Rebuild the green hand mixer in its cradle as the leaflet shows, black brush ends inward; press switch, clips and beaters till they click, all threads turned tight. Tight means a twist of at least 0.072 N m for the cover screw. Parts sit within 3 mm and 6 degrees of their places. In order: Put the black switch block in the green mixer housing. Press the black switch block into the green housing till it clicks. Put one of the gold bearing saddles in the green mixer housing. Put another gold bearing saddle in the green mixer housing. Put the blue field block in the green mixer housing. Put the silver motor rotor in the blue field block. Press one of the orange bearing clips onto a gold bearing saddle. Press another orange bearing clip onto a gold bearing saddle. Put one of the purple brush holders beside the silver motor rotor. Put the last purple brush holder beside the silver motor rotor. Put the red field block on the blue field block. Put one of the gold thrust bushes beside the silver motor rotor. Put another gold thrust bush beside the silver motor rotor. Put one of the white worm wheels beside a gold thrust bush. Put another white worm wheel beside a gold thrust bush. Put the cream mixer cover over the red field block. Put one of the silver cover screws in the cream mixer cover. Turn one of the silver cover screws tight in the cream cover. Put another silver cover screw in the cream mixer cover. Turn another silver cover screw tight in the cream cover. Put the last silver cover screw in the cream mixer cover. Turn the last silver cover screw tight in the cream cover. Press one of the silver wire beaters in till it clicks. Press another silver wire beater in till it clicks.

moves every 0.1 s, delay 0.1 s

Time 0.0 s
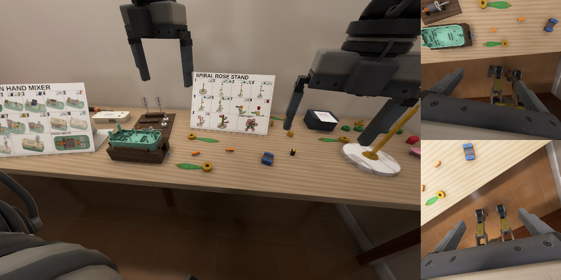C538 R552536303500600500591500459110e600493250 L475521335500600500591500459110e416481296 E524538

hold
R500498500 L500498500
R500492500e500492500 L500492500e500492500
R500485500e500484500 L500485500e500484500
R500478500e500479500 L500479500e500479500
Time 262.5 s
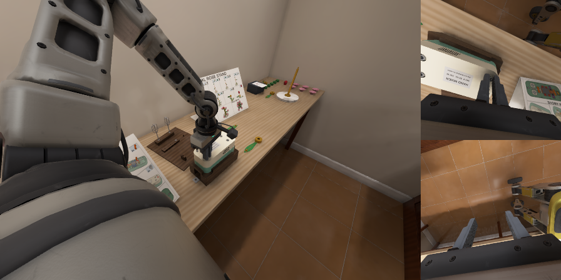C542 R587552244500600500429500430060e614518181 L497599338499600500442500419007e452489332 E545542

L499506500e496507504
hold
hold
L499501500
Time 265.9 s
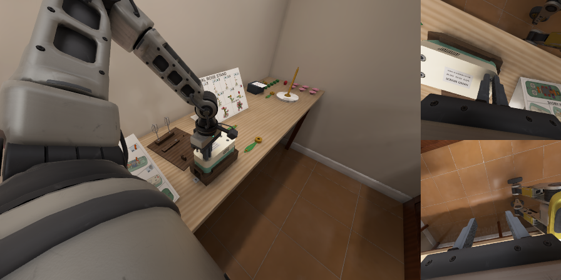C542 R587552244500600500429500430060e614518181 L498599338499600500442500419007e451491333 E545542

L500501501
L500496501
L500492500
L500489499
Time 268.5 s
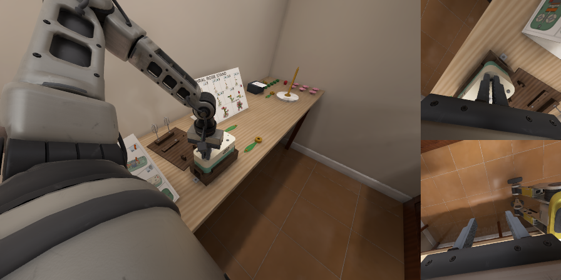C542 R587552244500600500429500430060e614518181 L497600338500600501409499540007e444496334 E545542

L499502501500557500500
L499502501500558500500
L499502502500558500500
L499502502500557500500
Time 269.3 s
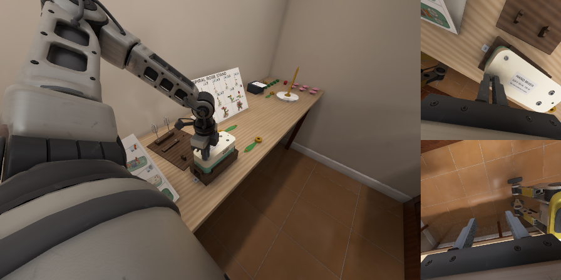C542 R587552244500600500429500430060e614518181 L496600338501600500550500587007e439501335 E545542

L500502502500557500500
L500502502501557500500
L501502502501557500500
L501502501500557500500
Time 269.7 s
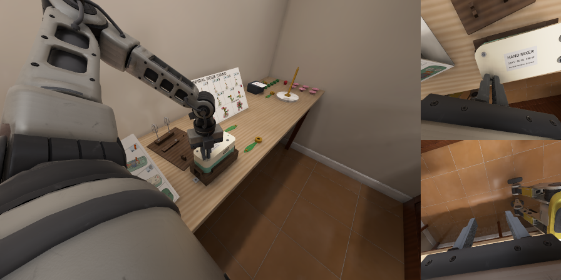C542 R587552244500600500429500430060e614518181 L497600339501600499598499521007e438503336 E545542

L501502501500557500500
L501502501500557500500
L501502501500557500500
L501502501501557500500
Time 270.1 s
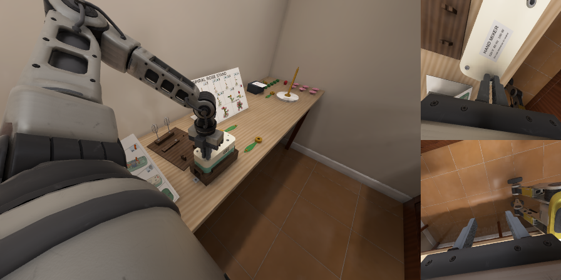C542 R587552244500600500429500430060e614518181 L497600338500600499581499441007e438504336 E545542

L501502501501554500500
L501502501500534500500
L501502501500513500500
hold
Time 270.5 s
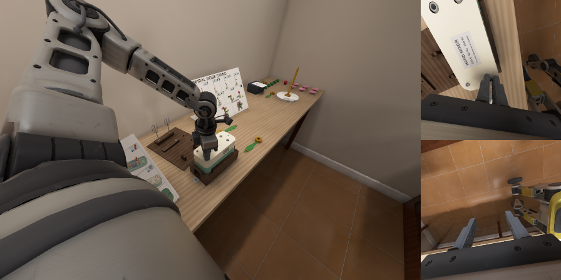C542 R587552244500600500429500430060e614518181 L497600338499600499524500403007e438504336 E545542

hold
L500500500500500500500
hold
hold
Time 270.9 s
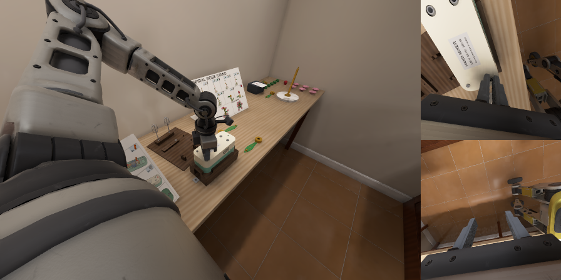C542 R587552244500600500429500430060e614518181 L497600338499600499522500402007e438504336 E545542

hold
L500500501500500500510
L500500500500500500509
L500501500500498500500
L500501500500480500500
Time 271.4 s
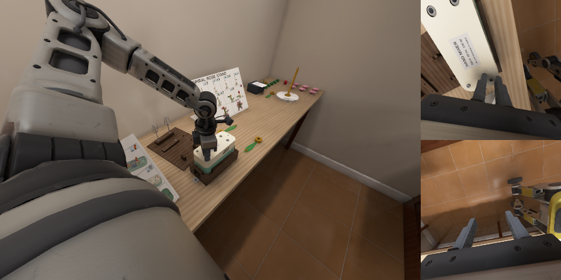C542 R587552244500600500429500430060e614518181 L497600338499600499522500403016e438504336 E545542

L499501500500457500500
L499501500500443499500
L500501500500440500500
L500500500500440500500
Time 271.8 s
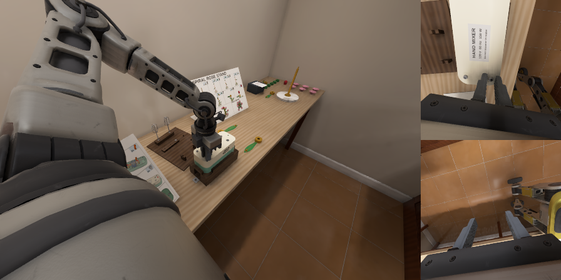C542 R587552244500600500429500430060e614518181 L497601338500600499569499427016e438504336 E545542

L500500500500440500500
L500500500500439500500
L500500500500439500500
L500500500500440500500
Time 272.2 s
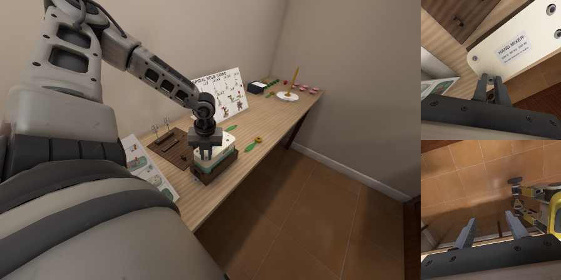C542 R587552244500600500429500430060e614518181 L497601338500600499600500508016e439502335 E545542

L500500500500440500500
L500500500500439500500
L500500500500439500500
L500500500500440500500e502498500
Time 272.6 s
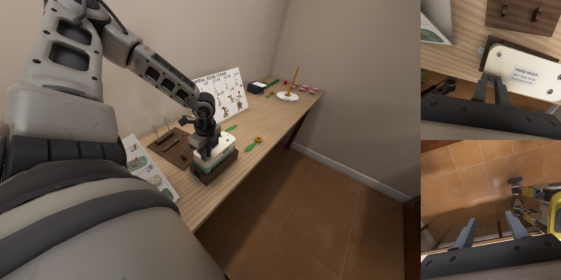C542 R587552244500600500429500430060e614518181 L497601338501600500556500583016e440500335 E545542

L500500500500440500500
L500500500500440500500
L500500500500439500500
L500500500500439500500
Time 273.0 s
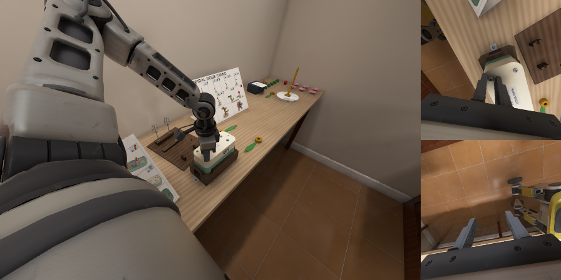C542 R587552244500600500429500430060e614518181 L497601338500600500470500595016e442499335 E545542

L500500500500440500500
L500500500500440500500
L500500501500439500500
L500500501500439500500
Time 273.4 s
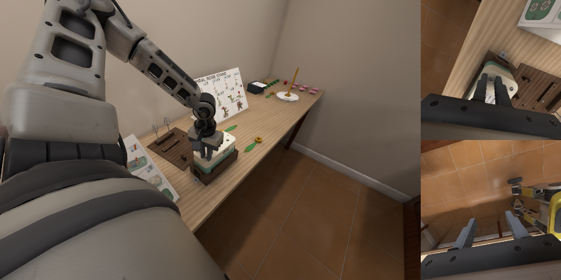C542 R587552244500600500429500430060e614518181 L497601338500600500407500536016e444496334 E545542

L500500500500440500500
L500500500500440500500
L500500499500440500500e506494498
L500500500500440500500e503499499
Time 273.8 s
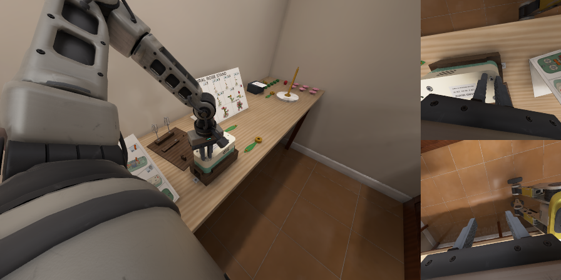C542 R587552244500600500429500430060e614518181 L497601338500600500414500450016e448493334 E545542

L500500500500441500500
L500500500500459500500
L500500500500483500484
hold
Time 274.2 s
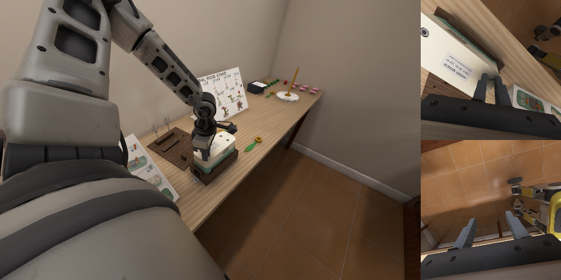C542 R587552244500600500429500430060e614518181 L497600338500600500474500403016e450491333 E545542

L500500501
hold
L500500501500502500500
L500500501500521500500
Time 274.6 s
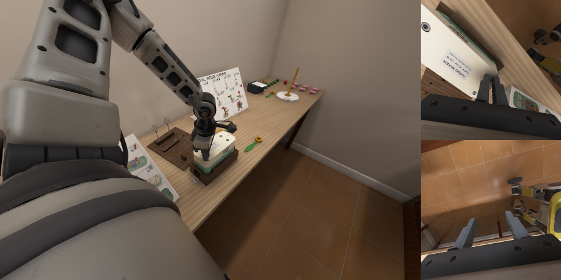C542 R587552244500600500429500430060e614518181 L497601338500600500477500403008e450491333 E545542

L500500501500544500500
L500500501500557500500
L500500501500560500500
L501500501500561500500
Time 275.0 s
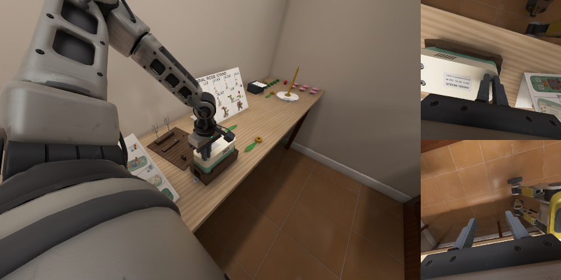C542 R587552244500600500429500430060e614518181 L496601338500600500423500436008e447493334 E545542

L501500501500561500500
L501500501500561500500
L501500501500561500500
L501500501500561499500
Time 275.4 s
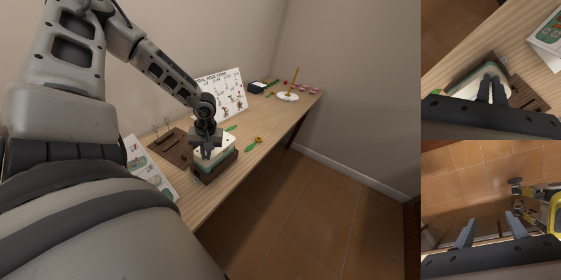C542 R587552244500600500429500430060e614518181 L496601338499600500402499520008e444497335 E545542

L501500501500561499500
L501500501500561499500
L501500500500560499500
L501500500500560500500
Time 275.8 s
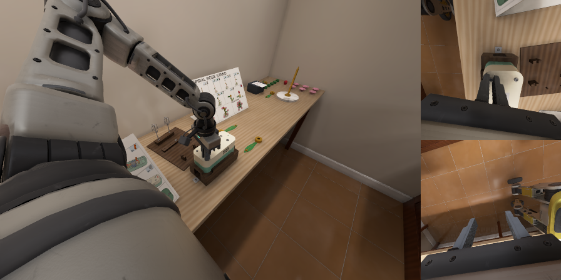C542 R587552244500600500429500430060e614518181 L496601338500600500455500589008e441499335 E545542

L501500500500561500500
L501500500500561499500
L501500500500561499500
L501500500500560499500
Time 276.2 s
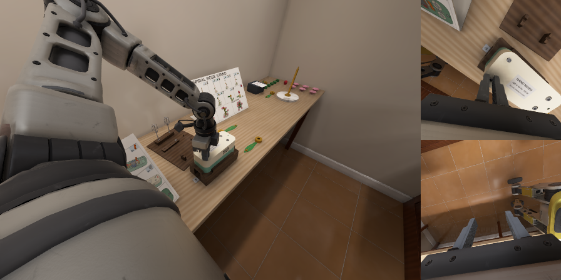C542 R587552244500600500429500430060e614518181 L496601338500600500541500591008e439501335 E545542

L501500500500560500500
L501500500500561500500
L501500500500561500500
L501500500500560500500
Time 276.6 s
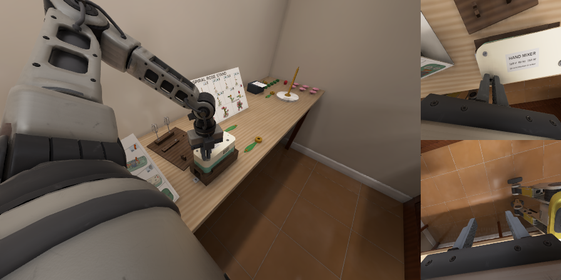C542 R587552244500600500429500430060e614518181 L496601338500600500597500524008e438503336 E545542

L501500500500560500500
L501500500500561500500
L501500500500561500500
L501500500500560500500
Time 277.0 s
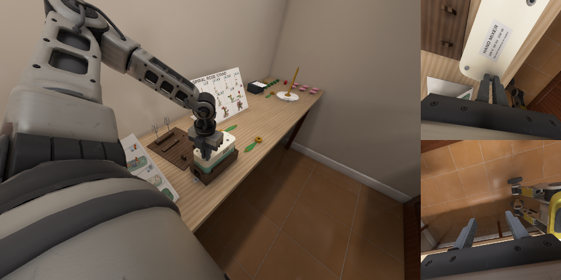C542 R587552244500600500429500430060e614518181 L497601338500600500579500439008e438504336 E545542

L501500500500558500500
L501500500500540500500
L500500500500517500500
hold
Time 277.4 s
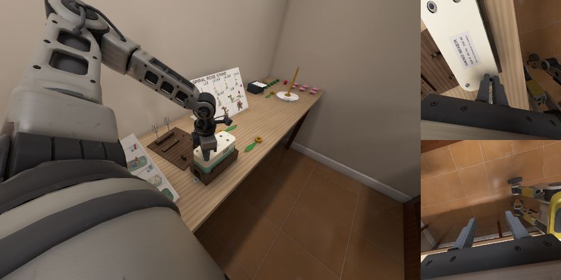C542 R587552244500600500429500430060e614518181 L497601338500600500523500403008e437505336 E545542

hold
L501500500500500500510
L501500500500500500508
hold
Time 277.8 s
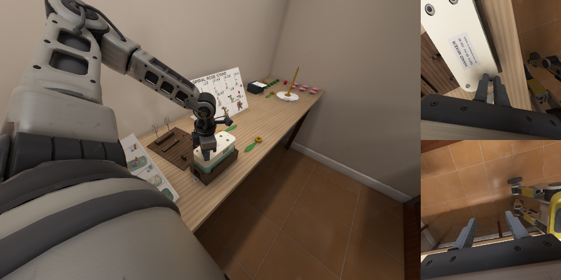C542 R587552244500600500429500430060e614518181 L497601338500600500522500402018e437505336 E545542

hold
L499500500500498500500
L499500500500480500500
L500499500500456500500
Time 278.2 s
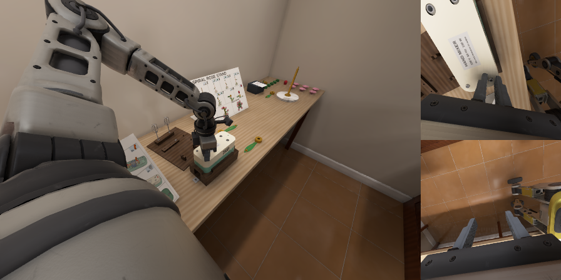C542 R587552244500600500429500430060e614518181 L497601338500600500526500403016e437505336 E545542

L500499500500443500500
L500500500500440500500
L500500500500440500500e500500500
L500500500500440500500
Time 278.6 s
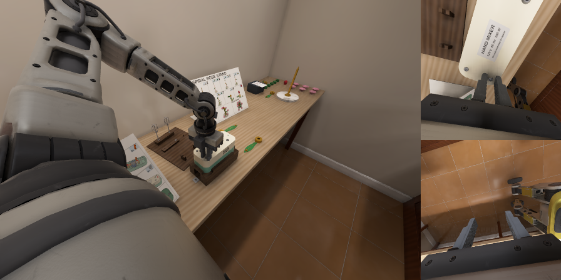C542 R587552244500600500429500430060e614518181 L497600338500600500589500454016e438503336 E545542

L500500500500439500500
L500500500500439500500
L500500500500440500500
L500500500500440500500
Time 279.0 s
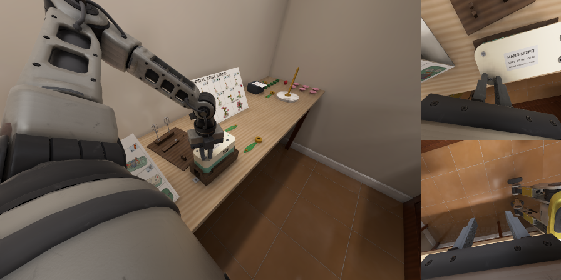C542 R587552244500600500429500430060e614518181 L497600338500600500591500541016e438503336 E545542

L500500500500439500500
L500500500500439500500
L500500500500440500500
L500500500501440500500
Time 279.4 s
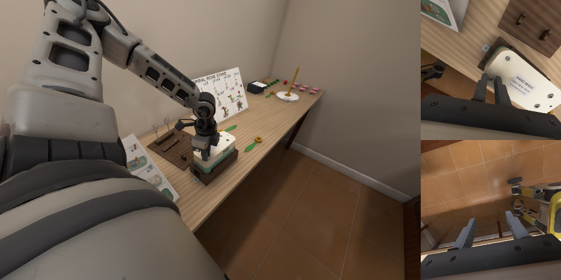C542 R587552244500600500429500430060e614518181 L497600338500600500525500597016e440501335 E545542

L500500500501440500500
L500500500500440500500
L500500500500439500500e502498500
L500500500500439500500
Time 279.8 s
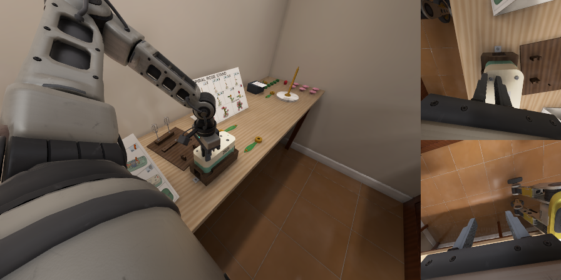C542 R587552244500600500429500430060e614518181 L497600338500600500440500580016e442499335 E545542

L500500500500440500500
L500500500500440500500
L500500500500439500500
L500500500500439500500
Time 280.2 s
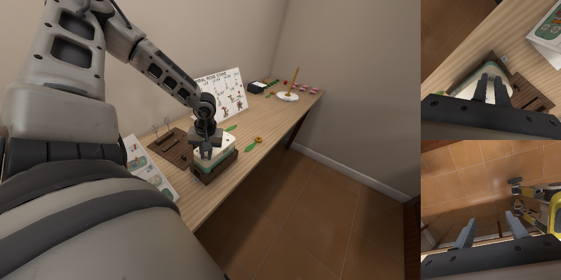C542 R587552244500600500429500430060e614518181 L497601338500600500400500503016e443497335 E545542

L500500500500440500500
L500500500500440500500
L500500500500440500500
L500500500500441500500
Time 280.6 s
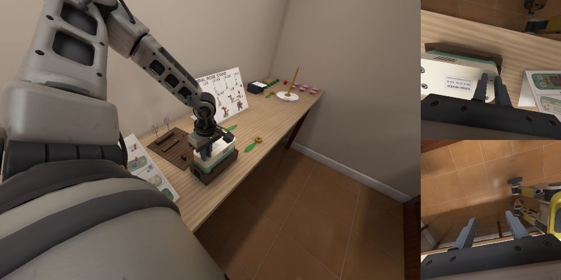C542 R587552244500600500429500430060e614518181 L497601338500600500435500424016e447494334 E545542

L500500500500459500500
L500500500500483500484
hold
hold
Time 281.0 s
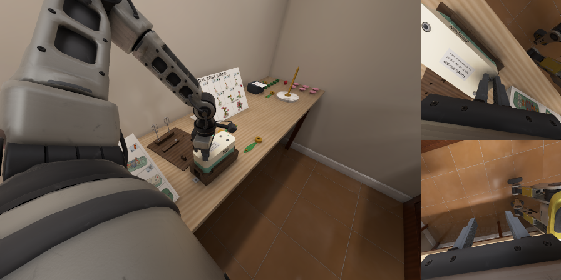C542 R587552244500600500429500430060e614518181 L497601338500600500478500403008e450491333 E545542

hold
L500500500500502500500
L500500500500520500500
L500500500500544500500
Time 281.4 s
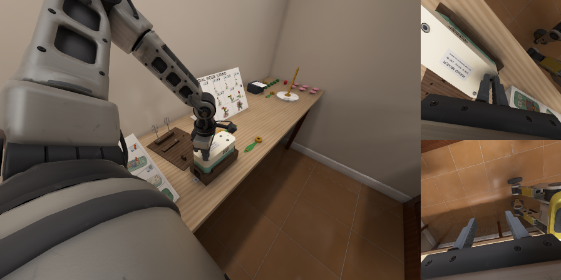C542 R587552244500600500429500430060e614518181 L497601338500600500473500404008e449491333 E545542

L500500501500557500500
L500500501500560500500
L500500501500560500500
L501500501500561500500
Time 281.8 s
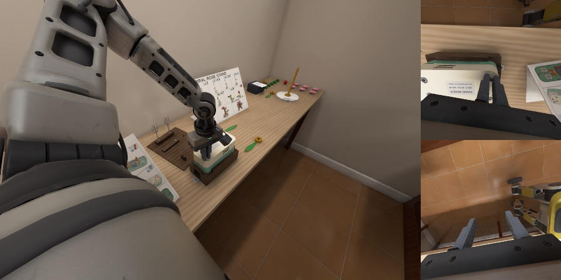C542 R587552244500600500429500430060e614518181 L496601338500600500411500455008e446495334 E545542

L501500501501561500500
L501500501501560500500
L501500501500560500500
L501500501500561500500
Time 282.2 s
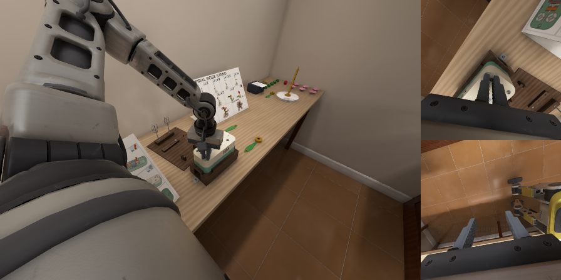C542 R587552244500600500429500430060e614518181 L496601338499600500409499541008e443498335 E545542

L501500501500561499500
L501500501500560499500
L502500501500560499500
L502500500500561500500
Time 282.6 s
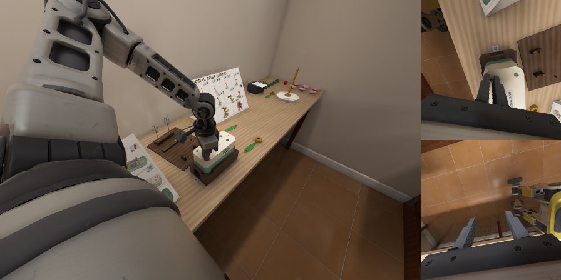C542 R587552244500600500429500430060e614518181 L496601338500600500475500597008e441500335 E545542

L502500500500561500500
L501500500500560499500
L501500500499560499500
L501500500500561500500
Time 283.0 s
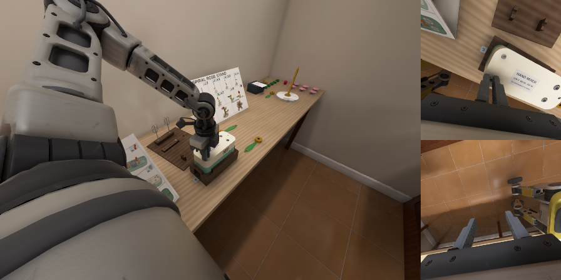C542 R587552244500600500429500430060e614518181 L496601338500600500560500580008e439502335 E545542

L501500500500561500500
L501500500500560500500
L501500500500560500500
L501500500500561500500
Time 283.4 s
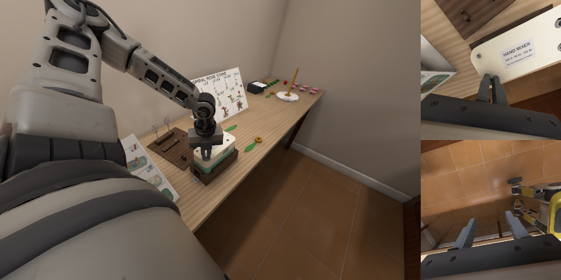C542 R587552244500600500429500430060e614518181 L497601338500600500600500502008e438503336 E545542

L500500500499561500500
L500500500499560500500
L500500500500560500500
L500500500500559500500
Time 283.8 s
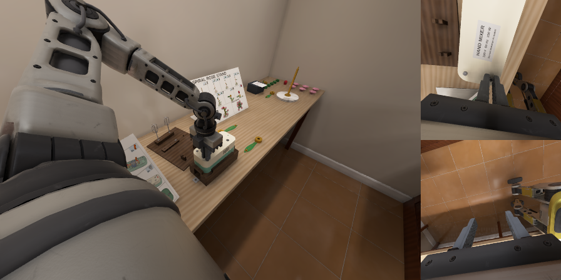C542 R587552244500600500429500430060e614518181 L497601338500600499564500423008e438504336 E545542

L500500500500540500500
L500500500500517500500
hold
hold
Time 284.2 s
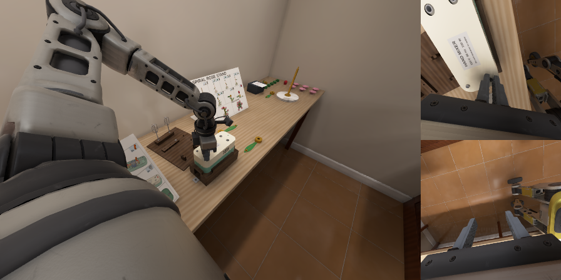C542 R587552244500600500429500430060e614518181 L497601338499600499522500402008e438505336 E545542

L500500500500499500510
L500500500500499500508
L500500500500500500500
hold
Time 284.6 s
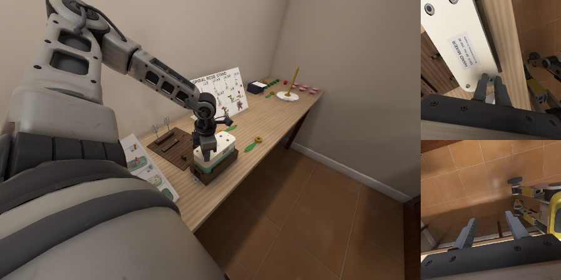C542 R587552244500600500429500430060e614518181 L497601338499600499522500402016e438505336 E545542

L500500500500499500500
L500499500500480500500
L500499500500456500500
L500499500500443500500
L500500500500440500500e499500500
